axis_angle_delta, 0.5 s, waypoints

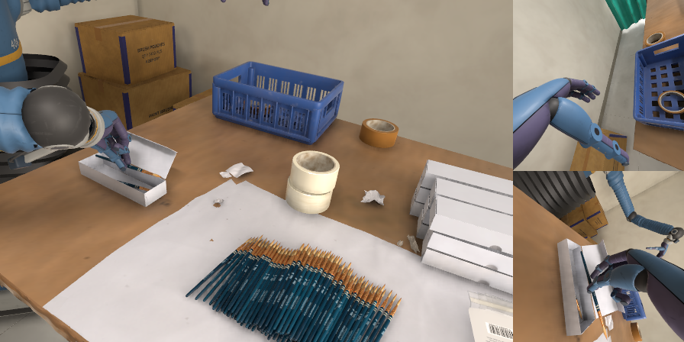R 446 -559 70, 33 27 -91, -2 96 28, 5, tips 16 41 143, 23 69 142, 6 52 143, -8 24 72. L 805 -2 319, 0 0 -100, -100 0 0, 116, tips 15 27 139, 23 -111 142, 6 -111 142, -10 -112 137. Camera 542 -1211 456, 24 82 -53, 97 -23 7

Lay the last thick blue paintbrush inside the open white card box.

right position: -2.5 2.0 -0.4; rotation: 0.68 0.45 0.57 0.3; gripper: 0.0; thumb: -0.1 0.2 -0.1; index: 0.0 0.0 0.0; middle: 0.0 -0.8 -0.4; ring: 0.0 0.0 0.0
left position: 0.0 0.0 0.0; rotation: -0.37 -0.92 -0.11 0.1
